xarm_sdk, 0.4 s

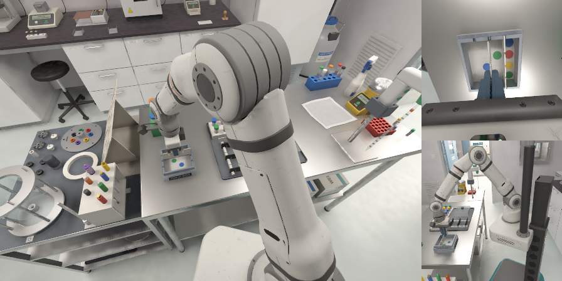R 387 396 98, 0 0 -100, 88 47 0, 1. Base. Head 13 51. Camera -2 168 699, 61 14 -78, 23 -97 0
arm.set_servo_cartesian([387.1, 396.3, 97.7, -179.9, 0.1, 118.0])
arm.set_gripper_position(8)
base.move(0.0, 0.0, 0.0)
head.move(13.0, 51.0)

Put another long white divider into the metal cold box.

arm.set_servo_cartesian([386.7, 398.7, 96.1, -180.0, -0.1, 118.0])
arm.set_gripper_position(0)
base.move(0.2, 0.0, 0.0)
